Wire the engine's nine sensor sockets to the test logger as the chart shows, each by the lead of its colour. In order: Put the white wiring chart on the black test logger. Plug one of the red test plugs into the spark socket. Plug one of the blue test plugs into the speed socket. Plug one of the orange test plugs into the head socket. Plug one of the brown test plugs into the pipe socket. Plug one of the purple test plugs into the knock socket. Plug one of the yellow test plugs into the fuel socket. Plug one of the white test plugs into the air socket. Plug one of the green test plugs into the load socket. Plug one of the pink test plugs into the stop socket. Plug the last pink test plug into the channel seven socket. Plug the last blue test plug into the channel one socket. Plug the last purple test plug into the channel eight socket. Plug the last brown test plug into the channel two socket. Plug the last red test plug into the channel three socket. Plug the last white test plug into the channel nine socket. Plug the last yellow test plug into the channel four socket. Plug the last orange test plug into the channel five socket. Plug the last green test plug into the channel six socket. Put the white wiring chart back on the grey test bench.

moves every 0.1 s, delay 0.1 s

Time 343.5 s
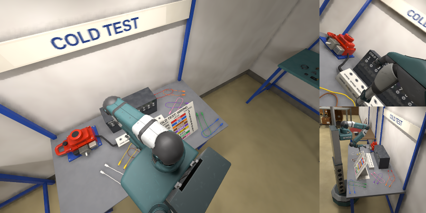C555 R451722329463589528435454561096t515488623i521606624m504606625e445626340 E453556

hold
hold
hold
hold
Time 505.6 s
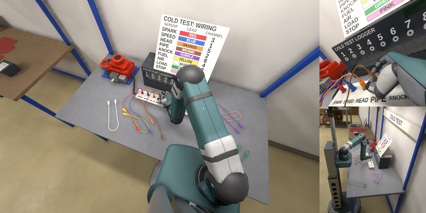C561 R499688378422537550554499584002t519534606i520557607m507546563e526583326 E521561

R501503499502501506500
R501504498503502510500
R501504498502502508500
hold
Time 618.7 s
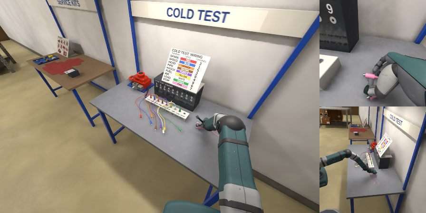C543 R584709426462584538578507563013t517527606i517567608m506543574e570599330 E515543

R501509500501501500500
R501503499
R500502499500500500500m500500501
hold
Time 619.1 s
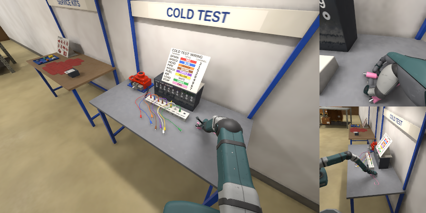C543 R585714428461582542580507560013t517527606i517566607m506543574e570604331 E515543

hold
Rt500505500i500496501
hold
Ri500495500
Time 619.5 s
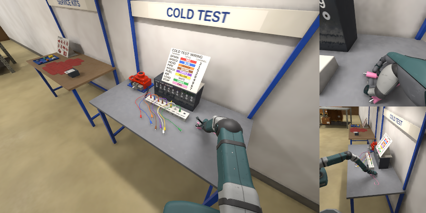C543 R585714428461582542580507560012t517528607i518566607m507543574e570604331 E515543

Ri501495500
Rt501502500i501495500
Rt500502500i500495500
Rt500499500i499500500
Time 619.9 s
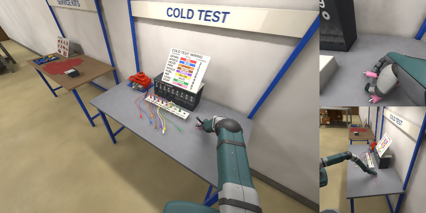C543 R585714428461582542580507560005t517532607i518560608m507543574e570604330 E515543

Rt501505497i501495497m500500498
Rt501512493i502489493m500500497
Rt502516491i503486491m500500497
R500500500t501512494i502489494m500500497
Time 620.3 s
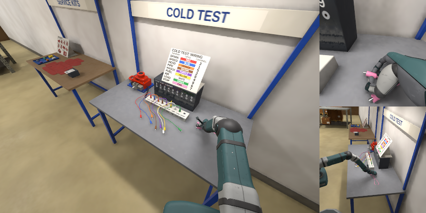C543 R585714428461582542580507560003t518533606i518558607m507543573e570604330 E515543

Rt501509496i502491497m500500497
Rt500506498i501494499m500500497
R500499500m500500497
R500498500i501493497m500500497
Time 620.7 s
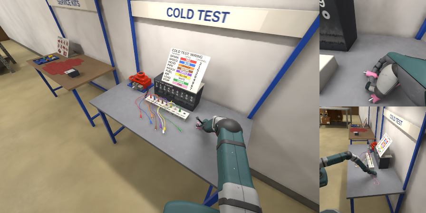C543 R585714428461582542580507560001t518534606i519557607m507543569e570604330 E515543

R500496500t501506496m500500497
R500494500
R500491500m500500497
R500488500
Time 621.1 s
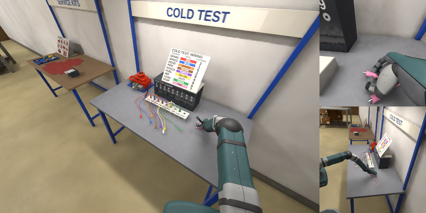C543 R585712428461582542580507560002t518534606i519557608m507543565e570602330 E515543

R500486500
R500487500t500506497m500501499
R500492500
hold
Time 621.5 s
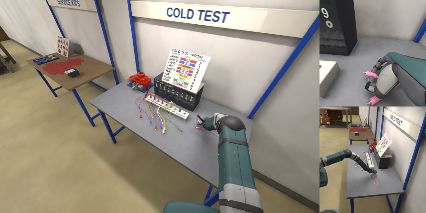C543 R585707428461582542580507560002t518534606i519558608m507544563e570598329 E515543

hold
R499498500
R500486500
R500471499498497498500
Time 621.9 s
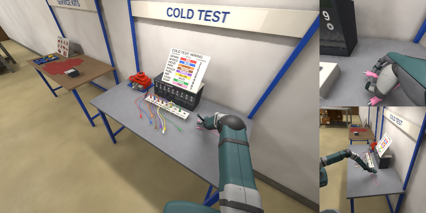C543 R584706428461582541580508560002t518534606i519557608m507544563e570597329 E515543

R501456497494490491500
R501448495490481484500t500507496i501492495m500501500
R501446493487475480500t500509495i501490494
R501448491485471478500t501510495i502489494
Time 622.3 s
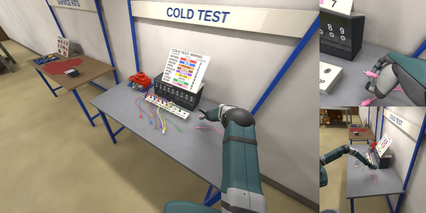C543 R585687426469591526568502574002t518534606i519557608m507545563e569584325 E515543

R500449491486469478500t501512494i502488493
R500450491487469479500t501514493i502487492
R500450490489469480500t502515491i499486491
R500449489490468479500
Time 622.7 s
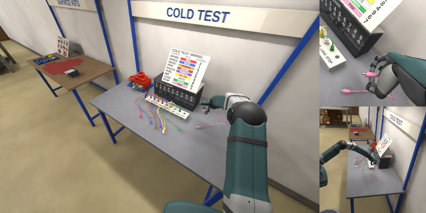C543 R587669421491600502535501594001t516534606i524556607m507545563e567570318 E515543

R499449488492467479500t504517491i500485491
R499449487494466478500
R500448486495466478500
R500446485497466477500
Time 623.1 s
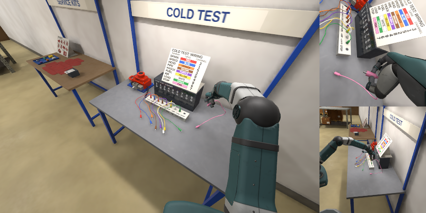C543 R588644415529596496483510598001t517534606i520556607m507545563e564559310 E515543

R500447484498466477500
R501448484499467476500
R502452485500471478500
R502458486500474479500
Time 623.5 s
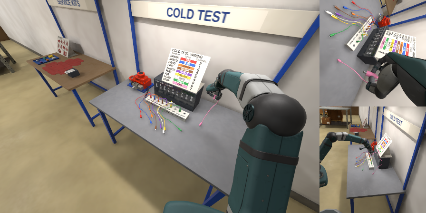C543 R589621409558580516444524579001t517534606i520556607m507545563e560548298 E515543

R502463488500478481500t503515492i502486492
R502467489500481483500t503516491i502485491
R500471489500482484500t503512494i502488494m500500499
R498476488501483484500t502508496i501492496
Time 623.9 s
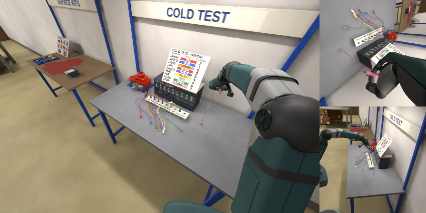C543 R590605405569562537431541559002t517534606i519556607m507545563e558541287 E515543

R495480487502484485500
R492483486502485486500
R489489486503486487500
R486495485503487488500
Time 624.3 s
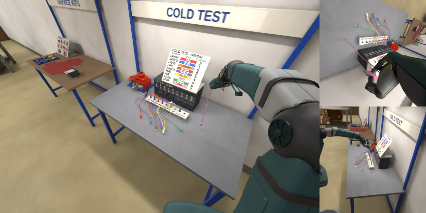C543 R587596400570545556429555544002t518534607i518557608m507545562e555536277 E515543

R483497484504487488500
R480497482505486486500
R479496481505485485500
R479496481505485485500
